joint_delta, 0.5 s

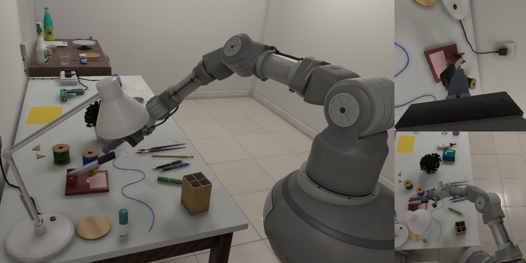R joints 36 83 32 64 41 26 -22, 725 -83 887, 58 50 -64, 49 42 77, 0. Torso joints 250. Camera 104 690 1438, 33 -84 -43, -91 -40 9

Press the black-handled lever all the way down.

R502516502489499499492500
